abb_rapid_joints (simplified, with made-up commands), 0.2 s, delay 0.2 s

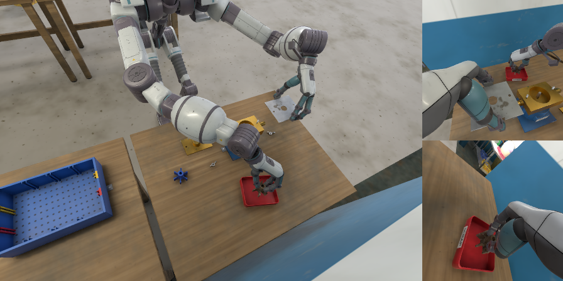R joints 120 13 -75 46 76 -52 -29, 1087 -24 81, 30 -15 -94, 60 80 6, 12, tips 21 40 152, 33 72 154, 8 71 154. L joints 99 42 -34 95 66 -83 41, 866 207 210, -2 -42 -91, -100 5 -1, 107, tips 21 4 153, 33 -124 155, 9 -123 155. Torso joints 283. Base. Camera 1182 -387 823, -41 32 -85, 47 88 10
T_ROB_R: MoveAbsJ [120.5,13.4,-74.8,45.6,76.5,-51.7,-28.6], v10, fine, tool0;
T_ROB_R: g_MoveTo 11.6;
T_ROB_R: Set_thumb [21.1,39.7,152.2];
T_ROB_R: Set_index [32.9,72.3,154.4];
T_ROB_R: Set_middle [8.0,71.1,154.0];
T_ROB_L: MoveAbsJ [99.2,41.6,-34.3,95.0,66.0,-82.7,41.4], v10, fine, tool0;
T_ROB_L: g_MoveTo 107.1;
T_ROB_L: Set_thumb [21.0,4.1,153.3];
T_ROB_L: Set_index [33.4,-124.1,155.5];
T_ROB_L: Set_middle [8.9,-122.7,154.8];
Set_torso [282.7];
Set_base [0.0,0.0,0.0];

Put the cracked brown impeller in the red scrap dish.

T_ROB_R: MoveAbsJ [118.2,13.6,-74.7,45.9,75.0,-49.7,-28.3], v60, fine, tool0;
T_ROB_R: g_MoveTo 0.0;
T_ROB_R: Set_thumb [23.5,66.7,142.3];
T_ROB_R: Set_index [30.7,58.7,148.7];
T_ROB_R: Set_middle [7.8,57.9,147.4];
T_ROB_L: MoveAbsJ [99.3,41.7,-34.3,95.0,66.0,-82.7,41.4], v10, fine, tool0;
T_ROB_L: g_MoveTo 92.4;
T_ROB_L: Set_thumb [21.9,-24.1,155.2];
T_ROB_L: Set_index [32.5,-109.8,158.3];
T_ROB_L: Set_middle [9.4,-107.9,154.8];
Set_base [-0.1,0.1,0.0];
